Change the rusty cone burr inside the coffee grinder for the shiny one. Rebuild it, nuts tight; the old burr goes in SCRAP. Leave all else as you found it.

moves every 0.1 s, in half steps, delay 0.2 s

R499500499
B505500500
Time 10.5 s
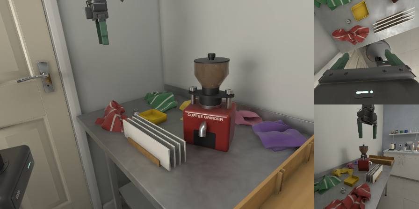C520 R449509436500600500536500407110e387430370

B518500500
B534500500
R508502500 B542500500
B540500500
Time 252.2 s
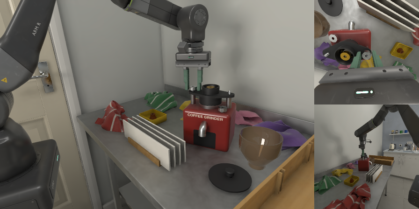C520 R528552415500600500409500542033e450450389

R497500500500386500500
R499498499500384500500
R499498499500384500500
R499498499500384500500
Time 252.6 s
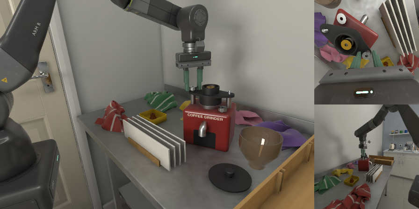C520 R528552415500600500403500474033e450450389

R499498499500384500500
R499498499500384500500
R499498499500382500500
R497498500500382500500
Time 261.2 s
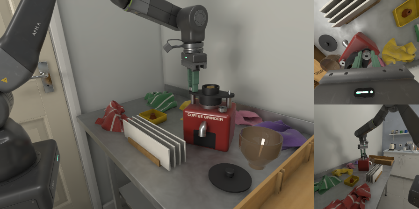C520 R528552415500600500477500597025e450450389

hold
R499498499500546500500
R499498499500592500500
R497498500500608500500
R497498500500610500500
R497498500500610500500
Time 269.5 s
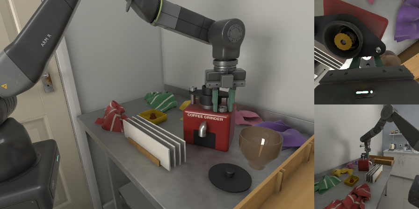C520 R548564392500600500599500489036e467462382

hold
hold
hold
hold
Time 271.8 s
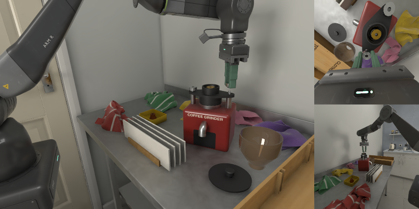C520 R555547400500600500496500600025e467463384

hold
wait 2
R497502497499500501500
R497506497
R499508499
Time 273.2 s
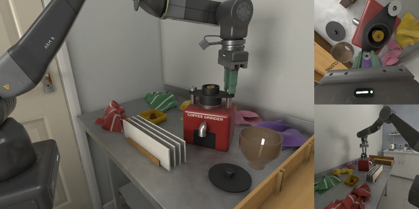C520 R555551400500600500493500600025e468464385

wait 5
R499498499499548499500
R499500499499598499500
R499500499499616499500
R499500499499618499500
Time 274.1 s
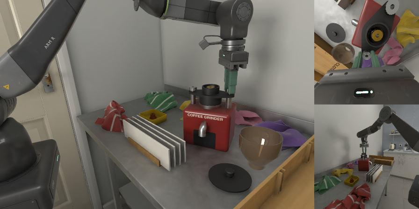C520 R555551400500600500508500600025e468464385

R499500499499618499500
R499500499500618500500
R499500499500618500500
R499500499500618500500
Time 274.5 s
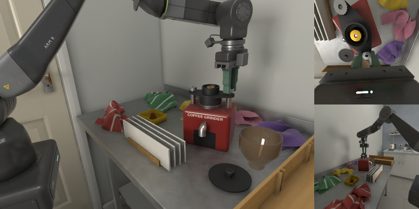C520 R555551400500600500576500565025e468464385

R499500499500618500500
R497500500500618500500
R497500500500618500500
R497500500500618500500
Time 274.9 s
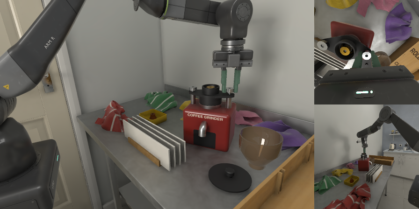C520 R555551400500600500596500471025e468464385

R497500500500618500500
R497500500500618500500
R497500500500618500500
R497500500500616500500
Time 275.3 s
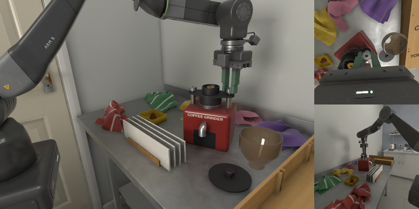C520 R555551400500600500537500407025e468464385

R499500499500616500500
R499500499500618500500
R499500499501618499500
R497500500501618499500
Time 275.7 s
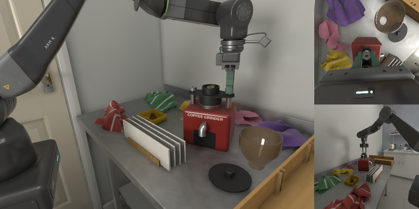C520 R555551400499600500451500413025e468464385

R497500500500618500500
R497500500500618500500
R497500500501618499500
R499500499500610500510
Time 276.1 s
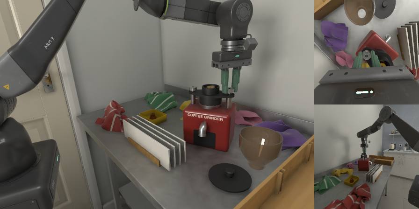C520 R555551400500600500401500484025e468464385

R499500499500568500508
R499500499500524500500
hold
hold
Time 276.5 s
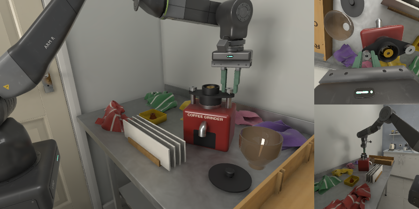C520 R555551400500600500415500552025e468464385

hold
R497498500501492499500
R497498500501450499500
R497498500499406499500
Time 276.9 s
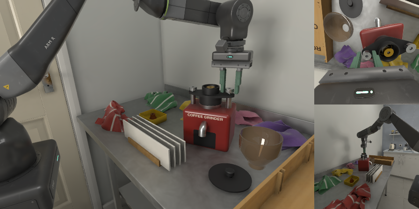C520 R555552400500600500417500556033e468464385

R499498501499388499500
R499498501500384500500
R499498499500384500500
R499498499500384500500
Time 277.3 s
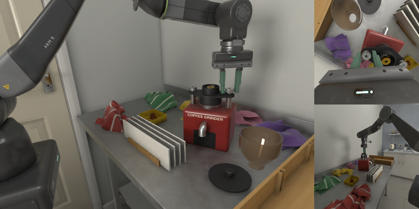C520 R555552400501600500400501501033e468464385

R497498500500382500500
R497498500500382500500
R499498499500384500500
R499498499500384500500
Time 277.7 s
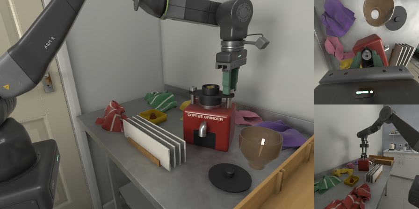C520 R555552400500600501436500423033e468464385

R497498500500384500500
R497498500499384499500
R499498499499384499500
R499498499500384500500
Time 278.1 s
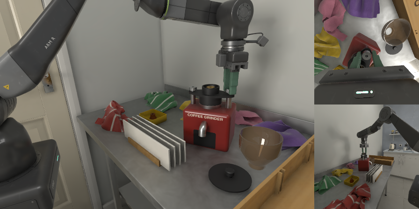C520 R555552400499600500519501402033e468464385

R497498500500384500500
R497498500500384500500
R497498500500382500500
R499498499500382500500
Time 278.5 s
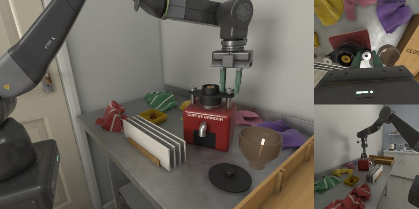C520 R555551400500600500588500453033e468464385

R499498499500384500500
R499498499499384499500
R497498500499384499500
R499498501500384500500
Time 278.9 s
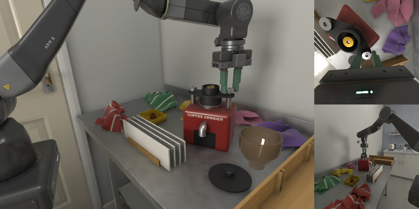C520 R555551400500600500592501539033e468464385

R500498500500384500500
R499500499500390500483
R497498500500426500500
R497498500500466500500
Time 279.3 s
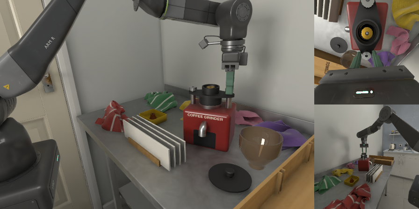C520 R555551400500600499528501596033e468464385

hold
hold
hold
hold
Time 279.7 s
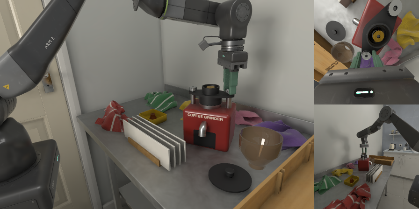C520 R555551400500600499493501600033e468464385

hold
hold
R499498499500548500500
R499498499501598499500
R499498499501616499500
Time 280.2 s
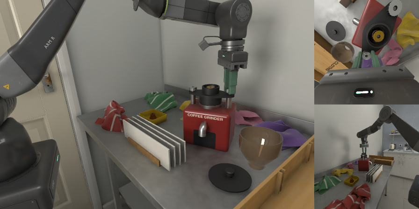C520 R555551400500600499493501600026e468464385

R499498499500618500500
R497498500500618500500
R497498500500618500500
R497498500500618500500
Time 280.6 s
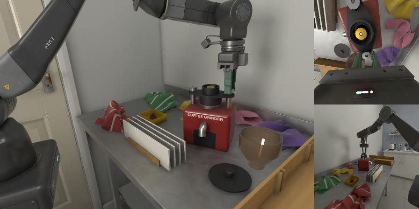C520 R555551400500600499568500574026e468464385

R499498499500618500500
R499498499500618500500
R497498500500618500500
R497498500500618500500
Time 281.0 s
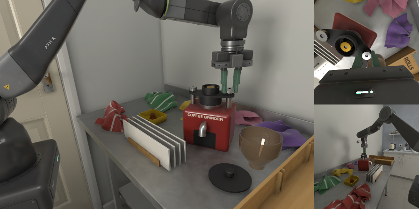C520 R555552400499600499600501493026e468464385

R497498500500618500500
R497498500500618500500
R497498500500618500500
R497498500500618500500
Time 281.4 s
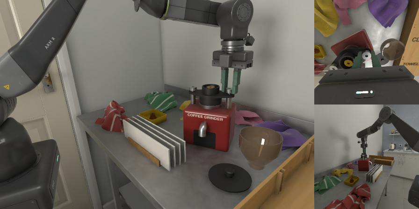C520 R555552400499600500557500418026e468464385

R497498500500618500500
R497498500500618500500
R497498500500618500500
R497498500500618500500
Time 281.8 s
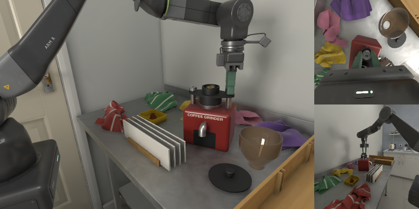C520 R555552400499600500471500404026e468464385

R497498500500618500500
R497498500500616500500
R497498500500616500500
R497498500500618500500
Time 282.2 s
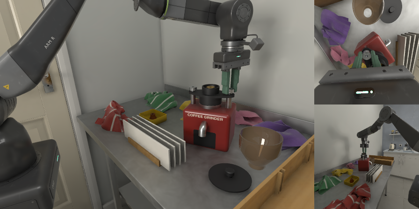C520 R555552400500600501407500463026e468464384

R497498500500610500510
R497498500500568500507
R497498500500524500500
hold
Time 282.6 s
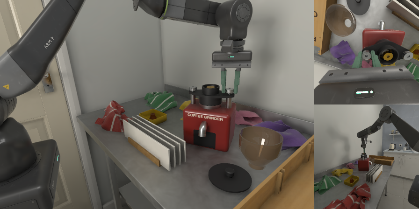C520 R555552400500600500412500547026e468464385

R499498499500492500500
R499498499500450500500
R499498499500406500500
R497498500500388500500
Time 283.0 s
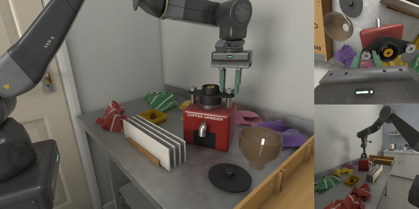C520 R555552400500600500416500554033e468464385

R497500500500384500500
R499500501500384500500
R500498500500384500500
R499498499500384500500
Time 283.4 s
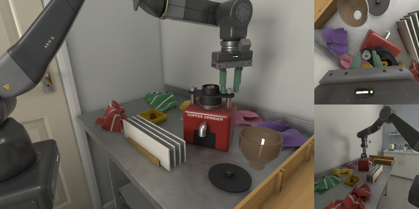C520 R555552400500600501402500479033e468464384

R499498499500384500500
R497498500500382500500
R497498500500382500500
R497498500500384500500
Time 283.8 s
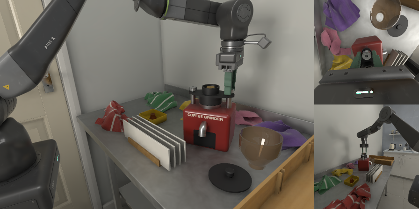C520 R555552400499600500454500411033e468464385

R499498499500384500500
R499498499500384500500
R499498499500384500500
R497500500500384500500
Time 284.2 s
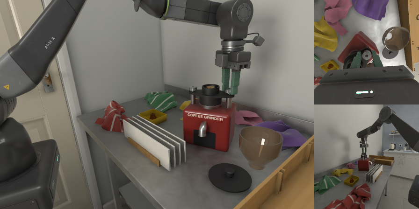C520 R555552400499600500541500409033e468464385

R497500500500384500500
R497498500500382500500
R499498499500382500500
R499498499501384499500
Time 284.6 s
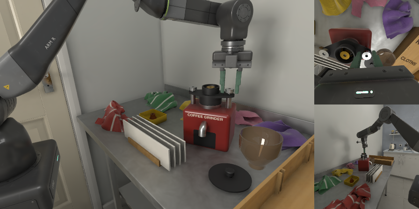C520 R555552400499600500596501473033e468465385

R497498500501384499500
R497498500499384499500
R500498500499384499500
R500498500500384500500
